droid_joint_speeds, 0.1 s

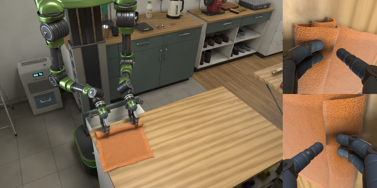R joints -29 -18 117 -42 -43 -134, 478 -92 845, 46 0 -89, -89 1 -46, 21, tips 0 -20 146, 12 19 147, -12 19 147. L joints -28 -16 116 -40 -42 -137, 494 92 845, 47 0 -88, 88 0 47, 21, tips 0 19 146, 12 -18 147, -12 -18 147. Torso joints 617. Base. Camera 1425 -376 1901, -69 37 -62, 46 89 2

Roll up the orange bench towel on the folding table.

[-0.05, -0.05, -0.14, -0.69, 0.30, 0.65, 0.83, 0.000, 0.000, 0.000, 0.000, 0.000, 0.000, 0.000, 0.000, 0.000, -0.01, -0.08, -0.14, -0.63, 0.44, 0.57, 0.84, 0.000, 0.000, 0.000, 0.000, 0.000, 0.000, 0.000, 0.000, 0.000, 0.000, 0.000, 0.000, 0.00]
